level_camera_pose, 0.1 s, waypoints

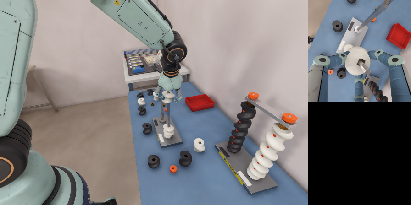R 46 332 541, -1 92 39, 98 -7 19, 38, tips 0 -27 146, 24 12 145, -23 12 145. Base. Camera 619, -4 56 83, 100 7 0
R511583385499592539598493519038t500500500i500500500m500500500 B500500500

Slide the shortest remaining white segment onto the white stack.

R513585385499592539598493519048t500494499i507505500m493505500 B500499500
